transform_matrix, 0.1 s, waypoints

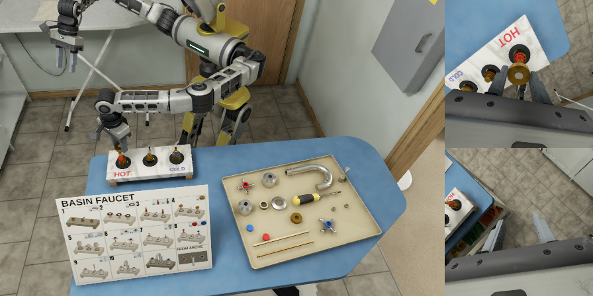R 498 -318 297, 46 12 -88, 24 -97 0, 52. L 556 25 156, 0 0 -100, 2 -100 0, 40. Base. Camera 922 748 1040, -52 -38 -76, -63 77 5
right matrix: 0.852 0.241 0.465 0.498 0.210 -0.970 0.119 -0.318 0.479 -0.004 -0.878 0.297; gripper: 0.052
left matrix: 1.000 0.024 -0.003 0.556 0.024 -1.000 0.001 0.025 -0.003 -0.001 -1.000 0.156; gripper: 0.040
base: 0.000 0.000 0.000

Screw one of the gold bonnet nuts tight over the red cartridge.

right matrix: 0.850 0.250 0.464 0.498 0.217 -0.968 0.123 -0.319 0.480 -0.004 -0.878 0.297
left matrix: 1.000 0.023 -0.003 0.564 0.023 -1.000 0.001 0.024 -0.003 -0.001 -1.000 0.145; gripper: 0.030
